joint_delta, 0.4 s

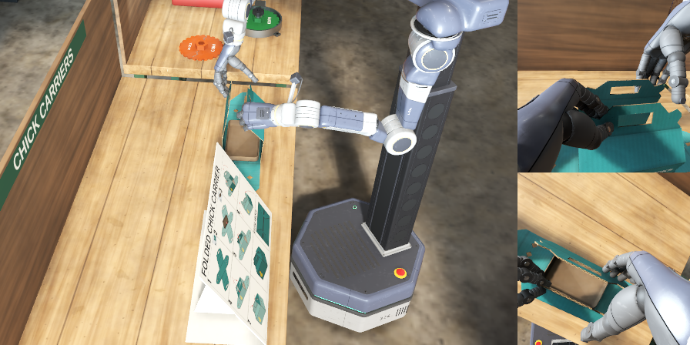R joints 47 86 -94 96 83 -76 81, 464 -143 1051, -40 41 -82, 76 -35 -54, 91, tips 15 -6 125, 21 99 125, 4 99 125, -13 100 122, -28 99 105. L joints -24 10 13 99 42 -63 2, 471 -43 1021, -6 -70 -71, -94 27 -19, 0, tips 16 -41 123, 21 -54 126, 4 -52 124, -13 -48 121, -27 -50 109. Torso joints 698. Base. Camera 1032 1292 2199, -29 -65 -70, -92 38 3

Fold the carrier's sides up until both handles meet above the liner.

R514503469583381538593494t499501499i500499500m500498501r500499500l500500500 L498491499505500507500500t496480491i498520490m500503499r502505498l501502499
